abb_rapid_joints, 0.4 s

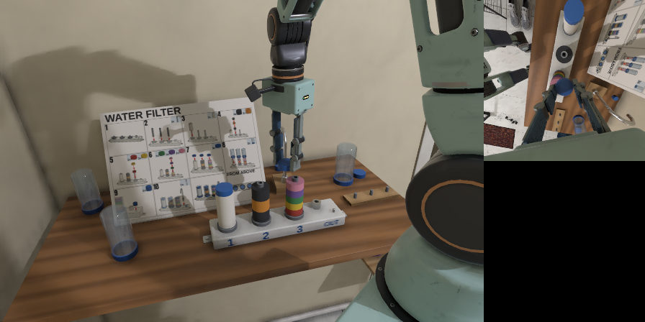R joints -2 14 -26 120 8 48 -117, 396 -145 1044, 0 -1 -100, 100 -3 0, 39. Torso joints 414. Base. Camera 0 335 1367, 67 -58 -47, -68 -74 -5
MoveAbsJ [-2.1,13.5,-26.2,119.9,7.5,48.0,-116.5], vmax, fine, tool0;
g_MoveTo 38.8;
Set_torso [414.1];
Set_base [0.0,0.0,0.0];

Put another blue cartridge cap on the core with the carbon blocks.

MoveAbsJ [-10.4,11.3,-21.9,122.5,5.7,47.2,-103.2], vmax, fine, tool0;
g_MoveTo 29.1;
Set_base [-0.1,-0.2,0.0];
